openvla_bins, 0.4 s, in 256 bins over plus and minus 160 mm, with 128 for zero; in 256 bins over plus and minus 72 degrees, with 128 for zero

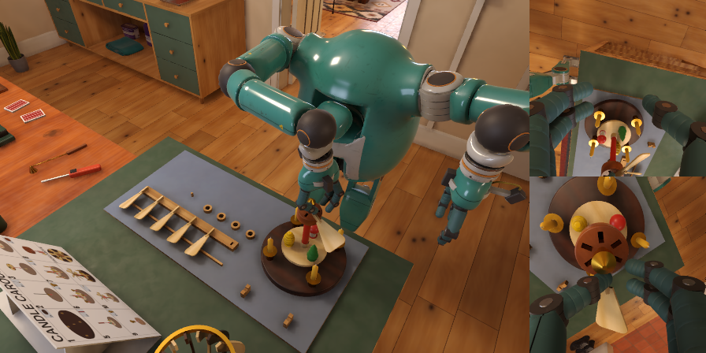R 127 70 806, 14 67 73, 90 -39 19, 13, tips 0 -14 144, 12 16 147, -12 16 147. L 355 96 686, -1 72 70, -43 63 -65, 50, tips 0 34 145, 12 -33 147, -12 -33 147. Base. Camera 850, 0 -72 -69

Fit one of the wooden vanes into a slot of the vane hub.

130 124 126 128 128 128 41 128 126 128 128 128 128 128 128 128 128 128 128 128 128 128 102 128 128 128 128 128 128 128 128 128 128 128 128
